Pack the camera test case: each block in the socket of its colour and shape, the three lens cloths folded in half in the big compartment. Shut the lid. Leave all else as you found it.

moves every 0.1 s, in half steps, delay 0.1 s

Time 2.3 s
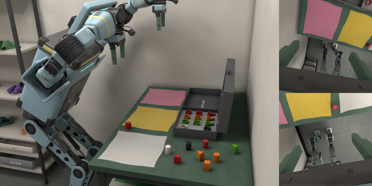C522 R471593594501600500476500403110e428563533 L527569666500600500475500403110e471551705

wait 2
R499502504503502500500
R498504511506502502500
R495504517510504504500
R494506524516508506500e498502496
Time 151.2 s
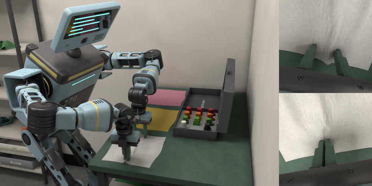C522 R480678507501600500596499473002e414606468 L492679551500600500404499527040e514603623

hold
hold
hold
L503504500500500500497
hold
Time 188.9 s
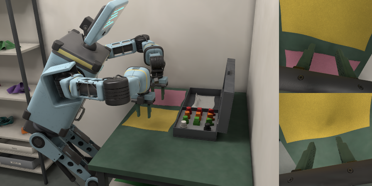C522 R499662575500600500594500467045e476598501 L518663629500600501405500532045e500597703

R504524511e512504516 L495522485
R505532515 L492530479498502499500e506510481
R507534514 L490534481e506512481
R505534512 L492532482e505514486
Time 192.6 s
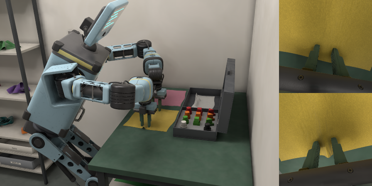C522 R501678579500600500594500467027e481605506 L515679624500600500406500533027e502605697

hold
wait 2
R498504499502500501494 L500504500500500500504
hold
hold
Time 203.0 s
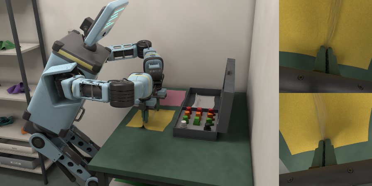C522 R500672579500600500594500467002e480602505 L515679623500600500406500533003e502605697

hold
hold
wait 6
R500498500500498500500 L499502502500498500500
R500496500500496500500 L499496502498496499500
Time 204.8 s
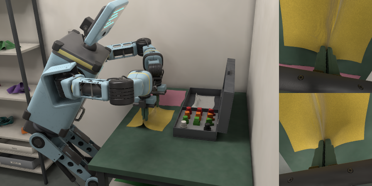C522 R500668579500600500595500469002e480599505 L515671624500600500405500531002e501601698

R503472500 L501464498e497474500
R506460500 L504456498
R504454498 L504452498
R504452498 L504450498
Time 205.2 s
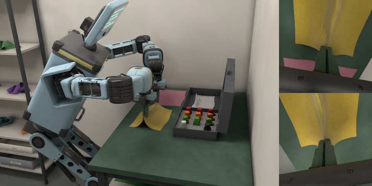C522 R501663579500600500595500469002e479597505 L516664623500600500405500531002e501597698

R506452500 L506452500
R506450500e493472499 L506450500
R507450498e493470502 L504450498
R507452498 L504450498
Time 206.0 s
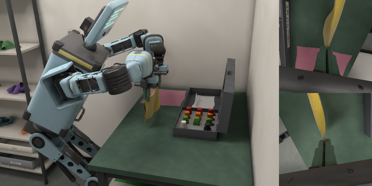C522 R505640578500600500595500468002e477586506 L519641623500600500405500531002e498585697

R552466514504498493500 L551466515504500493500
R567478521504498490500 L562476520505498491500
R575488524504500490500e521492534 L572486524504498490500
R578492523505500488500 L575492526505498488500
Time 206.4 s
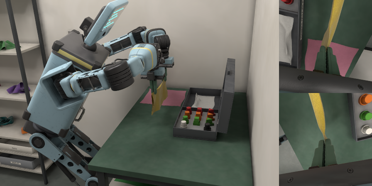C522 R517633582506600502595495469002e480584512 L531634627506600503405505531002e498583696

R578492523505498488500 L575494526505498488500
R578494523503498487500 L575494526505500488500e501496487
R580494525503498487500 L577494525505498488500
R580494525503498487500 L577492525503498487500
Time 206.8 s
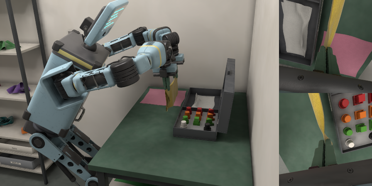C522 R534631587514599506595489470002e485585520 L548632632514599506405511531002e498583693

R580496528503498484500e520502541 L577496528503498484500
R578498529503498481500e517498541 L576498529502498483500
R578500529500498479500 L574500531500498479500
R578504529498498475500 L576502532498498475500
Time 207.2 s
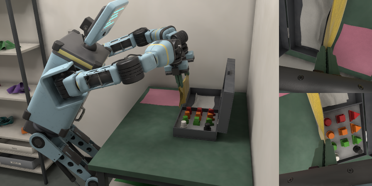C522 R549630593523597508594480471002e489585527 L563631637523597508406520529002e499584690

R577506533497498473500 L576506535497498473500
R576510535495498469500 L575510536495498472500e498508520
R573512535494498468500 L572512537494498468500e499510528
R567512533492498466500 L566510534492498466500
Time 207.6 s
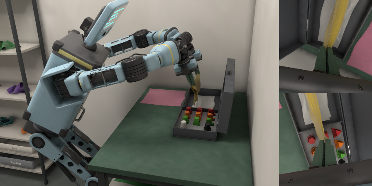C522 R568632601543590506588460474002e493588540 L581633646543590506413540527002e499588694

R561512530492498469500 L557512532492498469500
R553514528495498472500 L551512529494498473500
R547510523496500475500e506510532 L545510524496498475500
R539508519494500479500e505506534 L538508520496498478500
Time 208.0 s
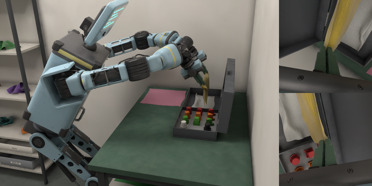C522 R580634607561579503577441477002e495591548 L594635652561579502423559523002e500592699

R531506516496498483500e504508525 L529506518496498483500
R523506513498498487500e503506518 L523504513496500489500
R516504506498500490500e504506514 L516504509498500493500
R510502504e501504508 L509504505500500494500
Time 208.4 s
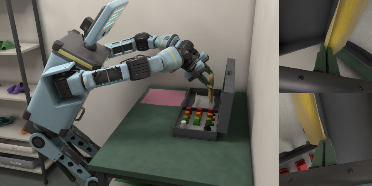C522 R586636610569572501571433479002e496592553 L599637655569572501429568521002e500594701

R504502501500500497500 L505500504
L502500501
hold
hold
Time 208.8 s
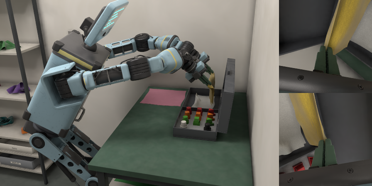C522 R587636611571570501569431480002e496593554 L601637656571570500431569521002e500595701

hold
hold
hold
hold
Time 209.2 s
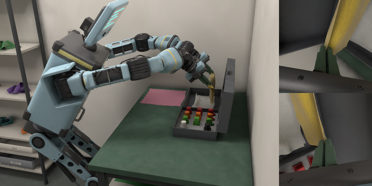C522 R587636611571571501569431480002e496593554 L601637656571570500431569521002e500595701

hold
hold
hold
hold
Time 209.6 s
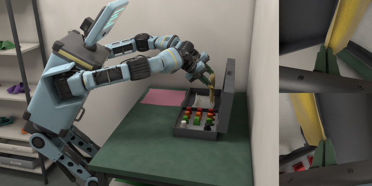C522 R587636611571571501569431480002e496593554 L601637656571571500431569521002e500595701

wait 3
R500504500 L500504500
R500510500 L500510500
R500518500 L502520501
R500524500 L502524501
R504526498498500499500 L504526501500498497500
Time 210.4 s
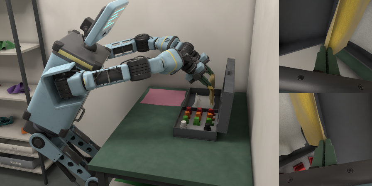C522 R587639611571571501569431480002e496594553 L601640656571571500431569521002e500597701

R507526498498500496500 L507526498498500496500
R511524496497500495500 L511526496497500495500
R512522495497502495500 L515522498498500493500
R515520495497502492500 L517520496498502493500e502508491
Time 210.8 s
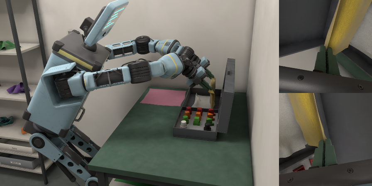C522 R589644611573569500568429481002e497597554 L602645655573569500433571520002e500600701

R517518496497500492500 L517518496497502492500
R514518496498500493500 L514516496497500492500
R510522495498502496500 L510520498
R503518497500502500500 L503518500500500500500
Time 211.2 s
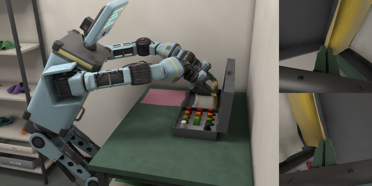C522 R592648610576565498564425482002e497600556 L605649654576565498437575519002e501602700

R494516500500500503500 L496516502502500504500
R487514502500500506500 L488516505502500507500
R483516504502500510500 L485516505503500508500
R479514506504500511500 L482514505502500510500
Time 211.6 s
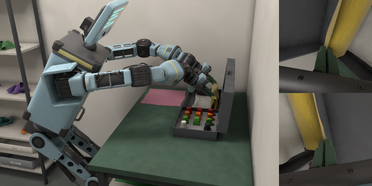C522 R591652610574567498566427481002e497602556 L604653655574567498434573519002e501604700

R479512506504500511500 L479512506504500511500
R478512507502500513500 L478512507505500512500
R476512506504500514500 L476512509504500514500
R476512506505500512500 L478512507502500513500
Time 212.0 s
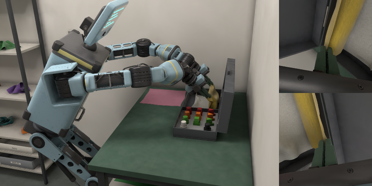C522 R586655611568574500572434479002e497603555 L599656656568573500428566522002e501603701

R478512507504500511500 L478512507504500511500
R478514507502500513500 L478514507505498512500
R478514507502500513500e498498499 L478514507504498514500
R479514506504500511500e500498497 L479516506502500513500
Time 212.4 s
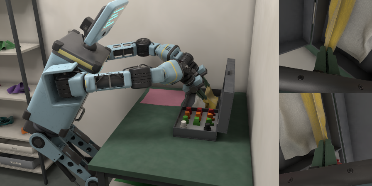C522 R582658613562579502577440478002e497603554 L595659657562579502423560523002e500603702

R479514506504500511500e500500497 L481516507504500511500
R481516507504500511500 L481516507504500511500
R482516505504500511500 L481516507504500511500
R482516505502500510500 L482518505503500508500
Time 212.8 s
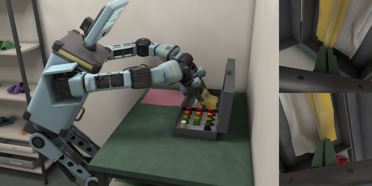C522 R577661614554584504582448476002e497604554 L590663659554584504418551524002e500604703

R482518505502500510500 L482518505503500508500
R482518505502500510500 L483518507502500510500
R482516505502502510500 L483516507501500508500e502498501
R485516505502502507500 L483516507501500508500
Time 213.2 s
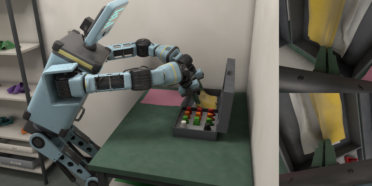C522 R574665615549587505585454475002e497605553 L587666660549587505415546525002e500604704

R485516505502500507500 L485516505501500508500
R485516505501500508500 L486516504501500508500
R486516504499502507500 L488516505502502507500
R486516504499502507500 L488516505499502507500
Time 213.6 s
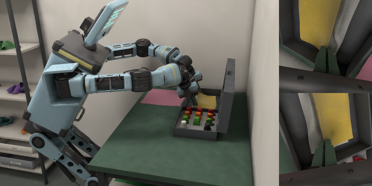C522 R570668616543590506588459474002e497607554 L583669661544590506412541525002e500605705

R488514505499500507500 L486516504499500507500
R489512504500500506500 L489512504500500506500
R493508502499500504500 L492508503
R496504502 L496504502500500503500
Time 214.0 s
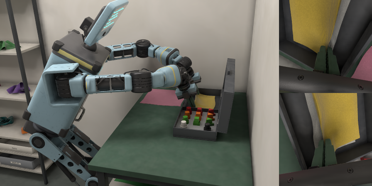C522 R567671617539592505589463474002e497608555 L581673662539592505411537526002e500606706

R499502502
hold
hold
hold
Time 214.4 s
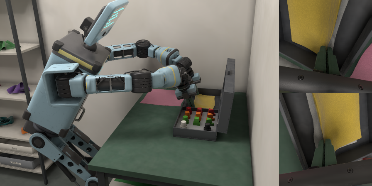C522 R567672617538592505590464474002e497609555 L580673662538592505410536526002e500606706

R500500500500500500510 L500500500500500500510
R500500500500500500509 L500500500500500500509
hold
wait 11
R500500500500500500511 L500500500500500500511
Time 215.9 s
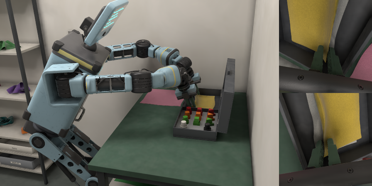C522 R567672617538592505590464474011e497609555 L580673662538592505410536526011e500606706

hold
hold
hold
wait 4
R497496500503500500500 L499496502
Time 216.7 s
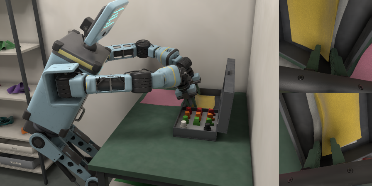C522 R567672617538592505590464474022e497609555 L580673662538592505410536526022e500606706

R494490500504500501500 L496490502503500500500
R494482500506498502500 L493482502506498502500
R490476502507498504500 L490478502507498504500
R490474502507498504500 L489476501507498504500
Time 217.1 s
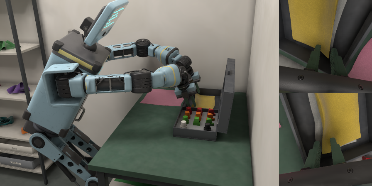C522 R566669618537592508590466474022e497608553 L579670663537592508410534527022e500605706

R489476504507498504500 L489476501507498504500
R487472502509498505500e497482482 L489472498509498505500
R488468495508498507504 L487468494509498508504
R488464487506498508500 L486462488508498509500
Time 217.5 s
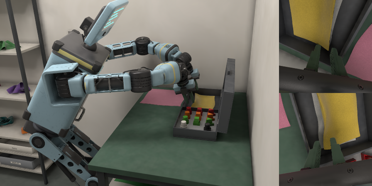C522 R563663618534593514592471473022e497605550 L576665663534593514408529527023e500601705

R487460481506498511504 L486460482506498511503
R488458474505498512500 L484460475505498512500e505476467
R487462467504496514500 L481462470502496513500
R485472450499490513500 L472472459499490513500
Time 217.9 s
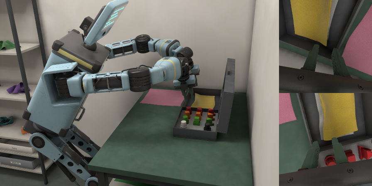C522 R561654613526595519594479473029e496602544 L573656658526595519406520527029e500597699

R486484434498484511500 L463484449498484511500
R488492426496482510500 L458490442494482510500
R488496423492480509503 L452496439492480509500e501492474
R490498424491476508500e489496464 L449500439492476509500e500494473
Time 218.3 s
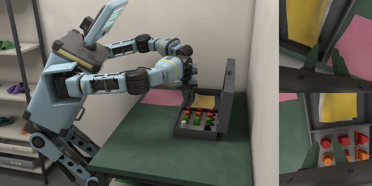C522 R558651599516597519598487485029e494601535 L565652647516597518402513515029e501595692

R492498424491474508500e489492467 L449498439491474508504e503496476
R497500425491474508500e490494472 L451500438491474508500e500498479
R500506428491472508505 L448504438492472506503e501500477
R504502432490470505500 L447504440490470505500
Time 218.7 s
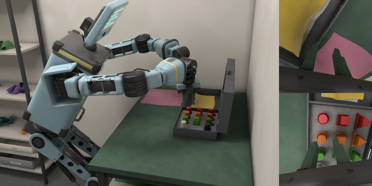C522 R556651582507599514600492506037e492600527 L554652634507599514400508495036e502594687

R505506437489468504503 L445504441489468504503
R508506443490470502500 L448506444489470504500
R509506447490470502503 L451506444490470502503
R508506454492472501500 L454506446492472501500
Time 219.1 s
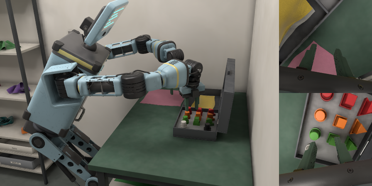C522 R558652567501600507595497532043e491601524 L540653619501600507405503468042e502594683

R507506461492474501500 L460504452492474501500e499496486
R507504468493478499500 L466504460493478502500e499492483
R507502474494482500503 L471502464494482500503e499496486
R506502478496486499500 L475502470496486499500
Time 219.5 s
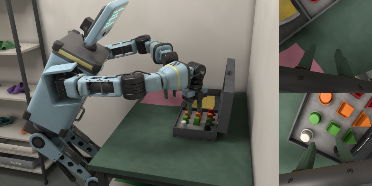C522 R559653561500600503589499546046e490601523 L533654611500600503411501454045e502593680

R503502484496488499500 L480502477497490500500
R501502490497492500500 L489502485497492500500
R501502496 L494502492
R501502498500498500500 L497500497
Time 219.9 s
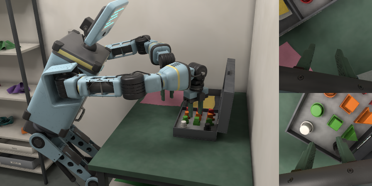C522 R560654557500600500585500553046e490601523 L530655606500600500415500447045e502594678

L498500499
hold
hold
hold
L500500500500498500500 B499499506
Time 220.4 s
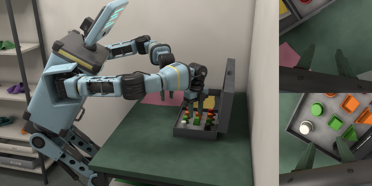C522 R560654557500600500584500554046e490601523 L529655606500600500415500447045e502594678

B499498517
B498496530
B497495541
B496494551
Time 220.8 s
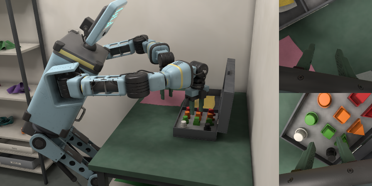C522 R563654567500600500581500559046e494601527 L529655613500600500419500441045e498594682

B495493560
B495492567
B495491572
B495491575
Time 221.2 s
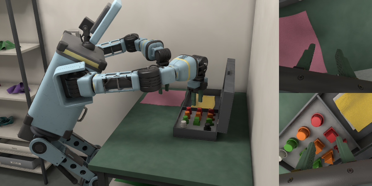C522 R568654600500600500566500575046e511601548 L525655638500600500434500425045e478594700

B495491576
B495491576
B494491573
B495492567
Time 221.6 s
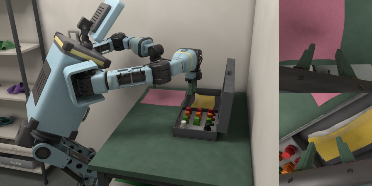C522 R566654635500600500547500588046e522601571 L515655663500600500453500412045e456594712

B496493561
B496494553
B497495543
B497496532
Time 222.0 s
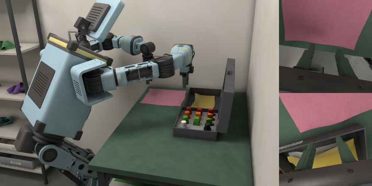C522 R560654658500600500534500594046e526601586 L506655677500600500466500406045e441594717

B498497520
hold
hold
hold
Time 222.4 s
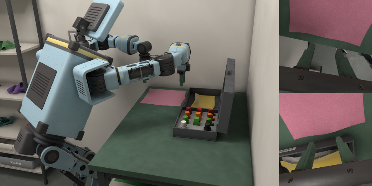C522 R557654665500600500529500596046e527601594 L502655682500600500471500404045e434594718

hold
hold
R499508502 L503508500
R496516502 L507516498
R493530505500498500500 L511530496500498500500
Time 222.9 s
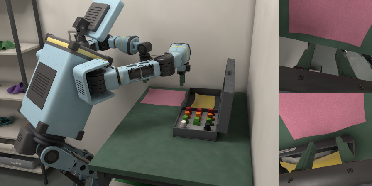C522 R557655665500600500529500596046e527602593 L503656681500600500471500404045e435595717

R492540506 L514538496
R491546508500498500500 L515546495499498502500
R491546508500498500500 L515546495
R491544508 L515546495498498499500
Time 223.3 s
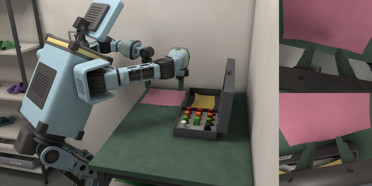C522 R555663666500600500528500596046e527606594 L506664680499600500472499404045e437599716

R490544505500498500500 L512542495
R493538505 L508538497500498500500e509518489
R496532502e499508504 L506532500e507510492
R499526502 L501526498
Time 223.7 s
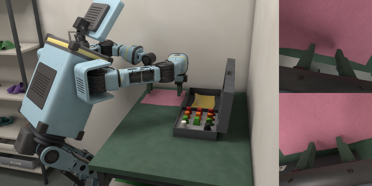C522 R554673667500600500526500596046e527611595 L508674680499600499474499404045e440605713

R500520500 L500522500
R500516500 L500516500
R501510498 L500510500
R500506500 L500508500
